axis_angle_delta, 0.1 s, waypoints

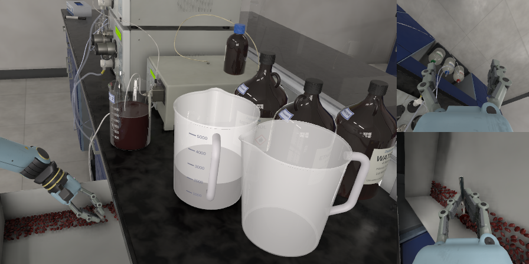R 341 -474 690, 32 -62 -71, -75 30 -59, 7. L 615 241 984, 0 0 -100, 0 100 0, 104. Camera -345 -1029 1425, 82 33 -46, 42 -91 8

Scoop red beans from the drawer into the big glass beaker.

right position: -0.4 0.2 -0.3; rotation: 0.82 0.39 -0.42 7.2; gripper: 0.0
left position: 0.0 0.0 0.0
